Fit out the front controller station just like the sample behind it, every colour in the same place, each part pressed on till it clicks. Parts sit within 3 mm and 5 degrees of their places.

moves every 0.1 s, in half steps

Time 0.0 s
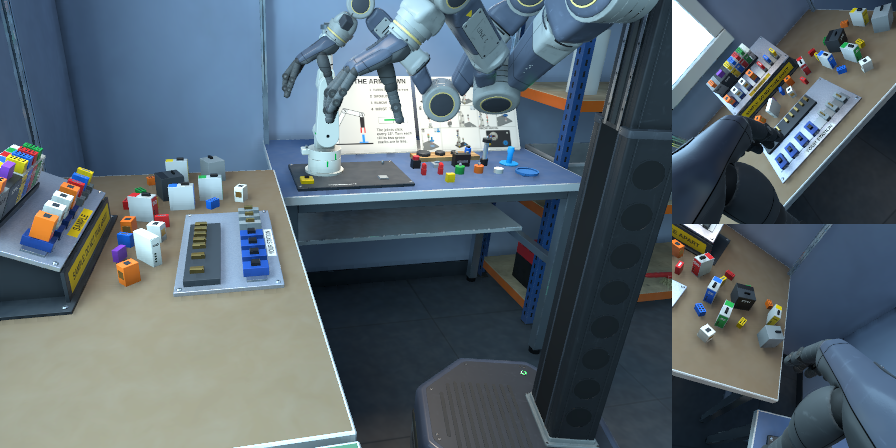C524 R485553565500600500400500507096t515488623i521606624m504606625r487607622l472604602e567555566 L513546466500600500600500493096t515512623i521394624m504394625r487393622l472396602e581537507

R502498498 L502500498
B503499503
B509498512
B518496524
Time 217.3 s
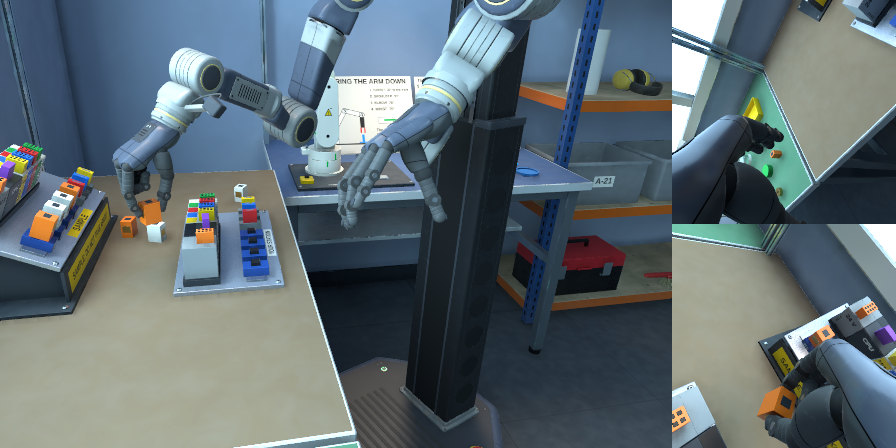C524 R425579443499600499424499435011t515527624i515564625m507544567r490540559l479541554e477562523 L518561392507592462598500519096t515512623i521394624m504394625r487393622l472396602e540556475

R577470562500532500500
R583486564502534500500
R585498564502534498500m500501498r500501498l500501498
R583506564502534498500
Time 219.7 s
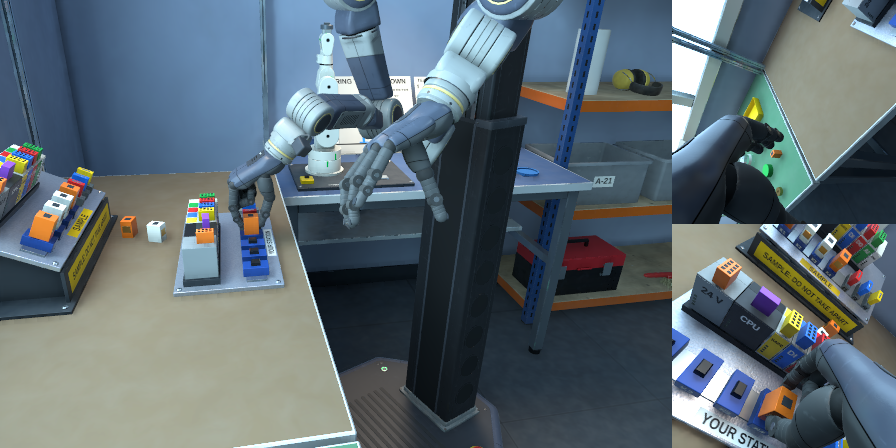C524 R460599471498600499402498481012t515527624i515563625m507545563r489542556l478542551e527563543 L519561393507592462598500519096t515512623i521394624m504394625r487393622l472396602e540556475

R502532502
hold
R500532502504500498500
hold
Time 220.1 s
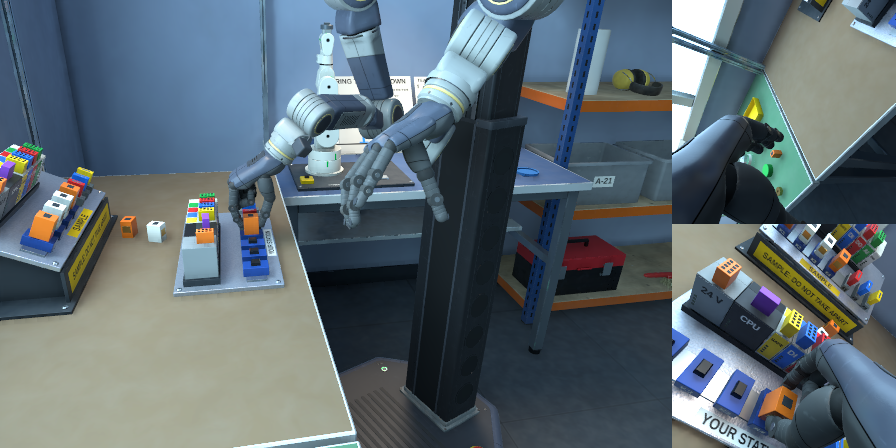C524 R460599471497600499402497482012t515527624i515563625m507545563r489542556l478542551e527564543 L519561393507592462598500519096t515512623i521394624m504394625r487393622l472396602e540556475

R502528502
R502518502
R500506500t503528490i505473489
R500504500t501510498i502490498
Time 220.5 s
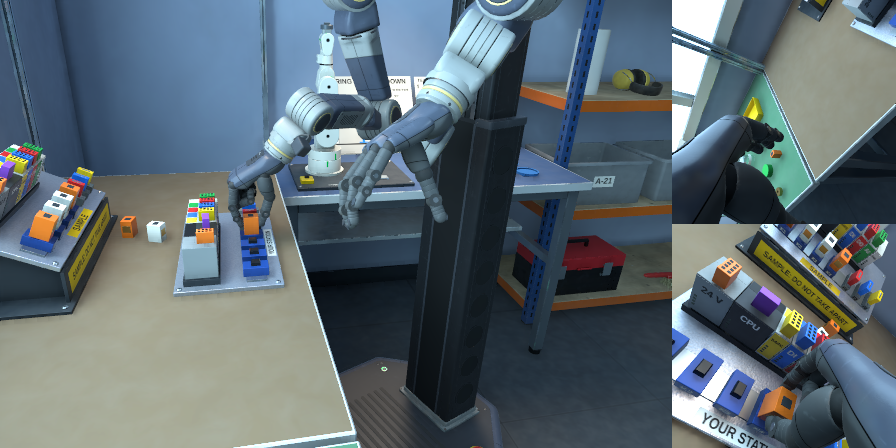C524 R460599471498600500402498482012t515527624i515563625m507545563r489542556l478542551e526564543 L518562393507592462598500519096t515512623i521394624m504394625r487393622l472396602e540557475

R500502500t500499500i500501500
Rt500498500i500502500
Rt500498500i500503500
Rt500497500i500504500
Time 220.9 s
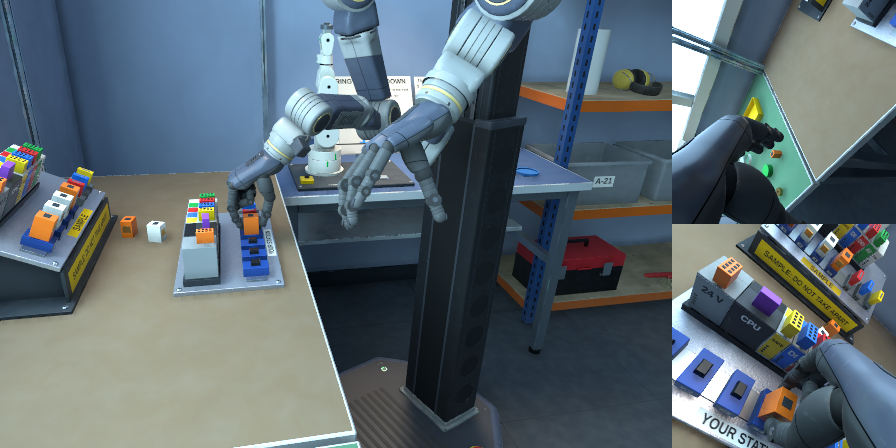C524 R460599471499600501402499481017t514523624i515566625m507545563r489542556l478542551e526564543 L518561392507592462598500519096t515512623i521394624m504394625r487393622l472396602e540557475

R502494502t501494500i500508500m500499505r500500503l501498502
R502472502m500500506r500499503l500499503
R500446502t500498500m499500506r500498507l501498506
R488428502500504500500m499500506r500500504l500499504
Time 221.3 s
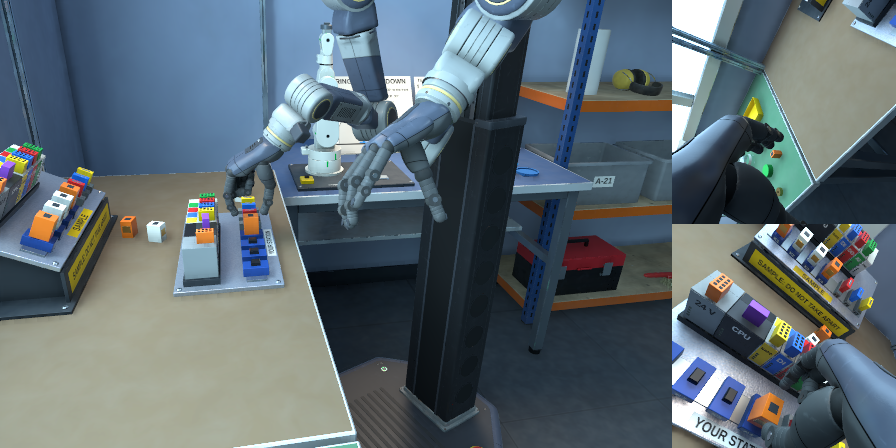C524 R459591472498600501402498482025t515519624i515573625m506544569r490541561l478540556e524565542 L518561392507592462598500519096t515512623i521394624m504394625r487393622l472396602e540557475

R470426503500508500500r500500503
R440444505500514500500m500499503r500500502l500500502
R418468508500518498500m500500502
R406486510500520498500r500500502
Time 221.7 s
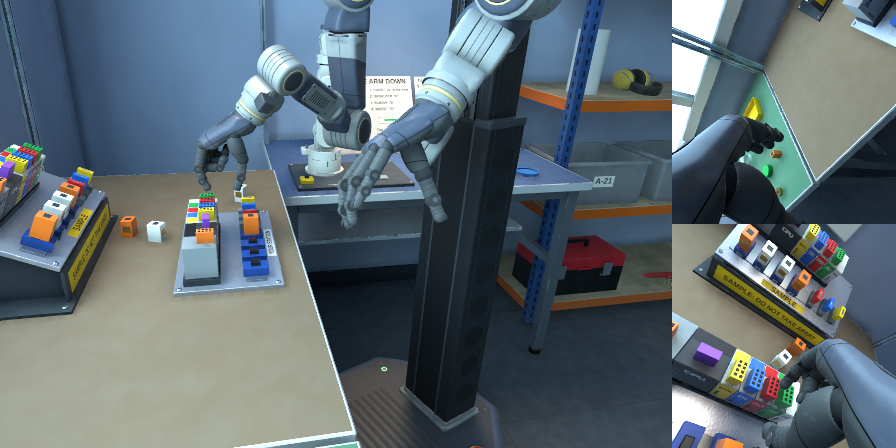C524 R445580473499600501400499493024t515519624i515574625m506543574r490541564l478539558e508568535 L518561392507592462598500519096t515512623i521394624m504394625r487393622l472396602e540557475

R404496510500522500500r500500502l501500501
R406502510498522500500l501500501
R410510510498520500500
R420522508498518500500r500499501
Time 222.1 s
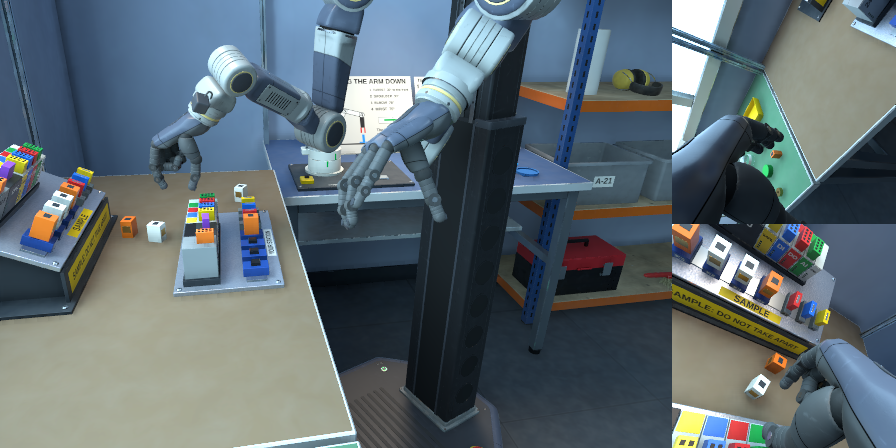C524 R424582475500600500400500510024t515519624i515574625m506544574r490541565l479539559e493567530 L518561392507592462598500519096t515512623i521394624m504394625r487393622l472396602e540556475

R432532505500516500500
R450544505500512502500
R468550505500508502500
R486550502
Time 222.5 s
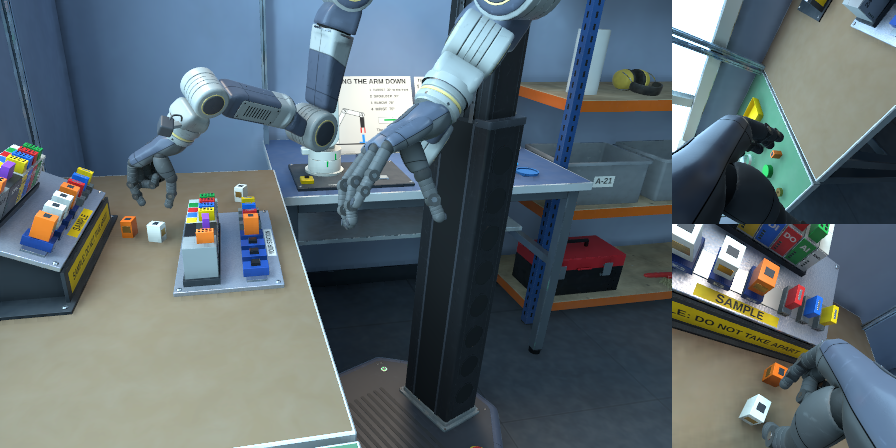C524 R413592475500600500402500518024t515519624i515574625m506544574r490540566l479539559e488566528 L518561392507592462598500519096t515512623i521394624m504394625r487393622l472396602e540556475

R496542502
R500526502
R502508500
hold
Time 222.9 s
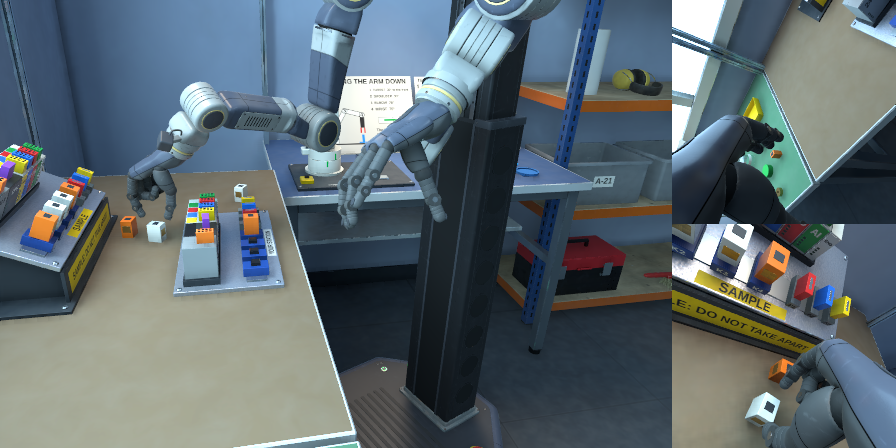C524 R413597475500600500402500518024t515519624i515574625m506544574r490540566l479539559e489566529 L518561392507592462598500519096t515512623i521394624m504394625r487393622l472396602e540556475

hold
R502516500
R502532500498500500500t500504500i500496500
R502534500t500505500i500495500
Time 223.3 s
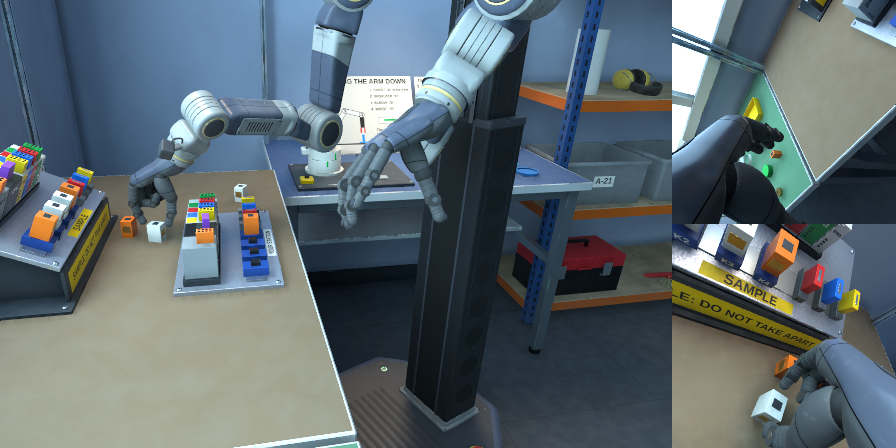C524 R413602475500600500402500518022t515521624i515572626m506544574r490540566l479539559e490566529 L518561392507592462598500519096t515512623i521394624m504394625r487393622l472396602e540556475

R502530502t500505500i500495500
R502518500t500504500i500495500
R502504500t500504500i500495500
Rt500504500i500495500
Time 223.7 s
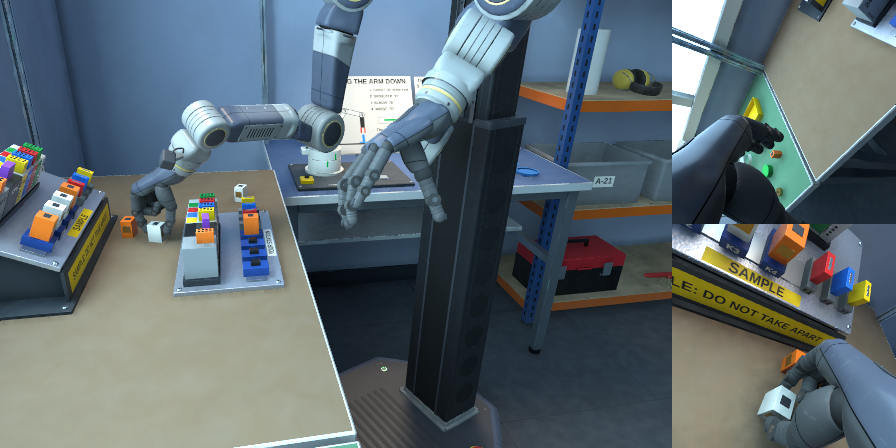C524 R413605475500600500402500518014t515526624i515567626m506544574r490540566l479539559e492567529 L518561392507592462598500519096t515512623i521394624m504394625r487393622l472396602e540556475

Rt500501500i500499500
Rt501512497i501487496m500500499r500500499l500500499
R502494502t503525491i504474490m500500497r500500497l500500497
R504466500t504535485i506465484
